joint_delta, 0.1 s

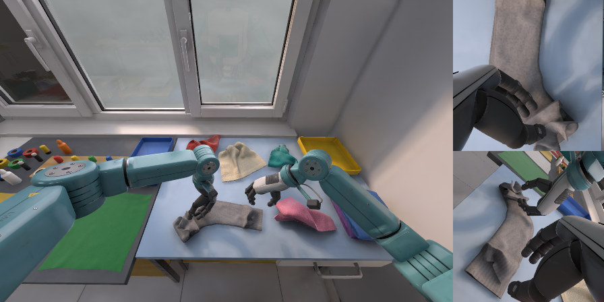R joints 42 33 -38 105 67 -78 -35, 464 -117 802, 0 0 -100, 21 98 0, 40, tips 15 19 124, 21 74 125, 4 75 126. L joints 79 17 -91 81 74 -90 17, 436 107 765, -49 56 -67, -44 51 74, 22, tips 15 -28 124, 21 -66 125, 4 -66 125. Torso joints 243. Base. Head 0 43. Camera 178 0 1302, 73 0 -68, 0 -100 0

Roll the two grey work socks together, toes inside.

R500500500500500500500499t500500500i500500500m500499500 L500508503513498505504502t500503500i500497500m500497500 B500500500
